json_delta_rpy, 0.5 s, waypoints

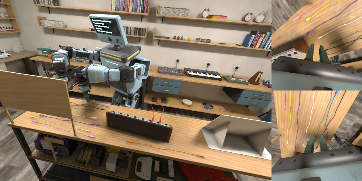R 514 -102 212, -10 2 -99, -55 -84 4, 19. L 494 117 208, -9 13 -99, -30 -95 -10, 19. Base. Camera 936 813 719, -74 -48 -47, -58 81 8

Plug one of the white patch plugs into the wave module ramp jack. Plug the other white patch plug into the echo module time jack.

{"right": {"position": {"x": 24.7, "y": -33.1, "z": -21.4}, "rotation": {"roll": -9.3, "pitch": -10.1, "yaw": -6.6}, "grip": 0.31}, "left": {"position": {"x": -3.1, "y": 1.6, "z": -20.1}, "rotation": {"roll": 7.9, "pitch": -14.7, "yaw": 30.7}, "grip": 0.31}}
